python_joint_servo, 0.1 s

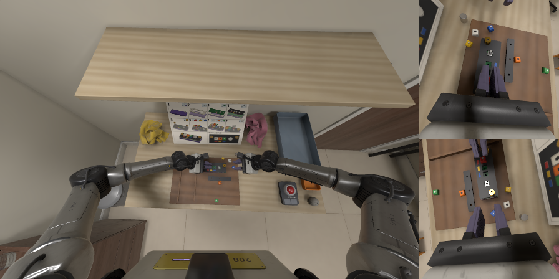R joints 42 52 -90 109 -102 30 -44, 354 -144 97, 3 67 -75, 100 -4 0, 23. L joints 40 34 -90 97 -99 26 -48, 358 8 69, -3 -77 -64, -100 3 1, 7. Torso joints 489. Base. Head 0 69. Camera 216 0 832, 36 0 -93, 0 -100 0
right.servo_j([0.733, 0.915, -1.565, 1.894, -1.778, 0.519, -0.768])
right.gripper.move(0.023)
left.servo_j([0.693, 0.589, -1.568, 1.688, -1.728, 0.453, -0.833])
left.gripper.move(0.007)
torso.move(0.489)
base.move(0.000, 0.000, 0.000)
head.move(-0.001, 1.200)

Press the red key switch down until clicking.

left.servo_j([0.692, 0.589, -1.568, 1.686, -1.726, 0.452, -0.835])
left.gripper.move(0.008)
head.move(-0.003, 1.200)
